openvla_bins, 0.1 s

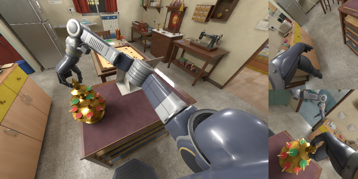R -301 -33 454, -1 71 71, -75 46 -47, 27, tips 15 25 125, 24 67 126, 6 66 126, -10 40 66, -22 39 60. L -671 292 354, 0 70 71, 50 62 -61, 96, tips 15 12 123, 21 -106 124, 4 -106 125, -13 -107 122, -28 -104 102. Base. Head -25 45. Camera 1441, 0 -71 -71

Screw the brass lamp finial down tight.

128 128 128 127 136 137 31 128 133 127 128 126 128 128 127 128 128 128 127 129 128 127 128 128 128 128 128 128 255 128 128 128 128 128 128 128 128 128 128 128 128 128 128 128 128 128 128 128 128
